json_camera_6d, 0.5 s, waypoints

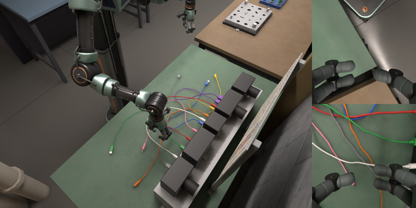R 10 142 951, 3 61 79, 78 47 -40, 26, tips 0 -22 130, 12 21 131, -12 21 131. L 201 -477 1282, 2 57 82, -31 -78 55, 26, tips 0 22 130, 12 -21 130, -12 -21 130. Base. Camera 954, -2 -57 -82
{"right": {"position": [0.010, 0.142, 0.951], "rotation": [0.619, -0.634, 0.463, 0.785, 0.475, -0.399], "gripper": 0.026, "thumb": [0.000, -0.022, 0.130], "index": [0.012, 0.021, 0.131], "middle": [-0.012, 0.021, 0.131]}, "left": {"position": [0.201, -0.477, 1.282], "rotation": [-0.952, 0.263, -0.159, -0.307, -0.778, 0.549], "gripper": 0.026, "thumb": [0.000, 0.022, 0.130], "index": [0.012, -0.021, 0.130], "middle": [-0.012, -0.021, 0.130]}, "base": [0.000, 0.000, 0.000]}

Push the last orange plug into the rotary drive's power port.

{"right": {"position": [-0.010, 0.169, 0.962], "rotation": [0.639, -0.622, 0.453, 0.769, 0.486, -0.416], "gripper": 0.026, "thumb": [0.000, -0.023, 0.129], "index": [0.012, 0.022, 0.130], "middle": [-0.012, 0.021, 0.131]}, "left": {"position": [0.201, -0.477, 1.282], "rotation": [-0.952, 0.262, -0.160, -0.307, -0.778, 0.549], "gripper": 0.026, "thumb": [0.000, 0.021, 0.130], "index": [0.012, -0.021, 0.130], "middle": [-0.012, -0.022, 0.130]}, "base": [0.000, 0.000, 0.000]}
